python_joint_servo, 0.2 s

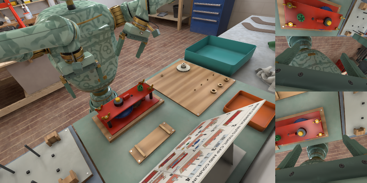R joints 121 40 -98 117 -105 108 41, 405 -148 259, -1 0 -100, 0 -100 0, 110. L joints 120 45 -97 116 -74 81 42, 376 79 292, -20 -47 -86, 2 -88 48, 110. Torso joints 318. Base. Camera 878 -236 585, -63 41 -66, 63 77 -12
right.servo_j([2.108, 0.695, -1.707, 2.039, -1.834, 1.881, 0.722])
right.gripper.move(0.110)
left.servo_j([2.091, 0.777, -1.689, 2.023, -1.287, 1.420, 0.727])
left.gripper.move(0.110)
torso.move(0.318)
base.move(0.000, 0.000, 0.000)

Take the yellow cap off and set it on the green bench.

right.servo_j([2.111, 0.694, -1.706, 2.038, -1.832, 1.884, 0.720])
left.servo_j([2.111, 0.790, -1.701, 2.036, -1.494, 1.605, 0.669])
torso.move(0.316)
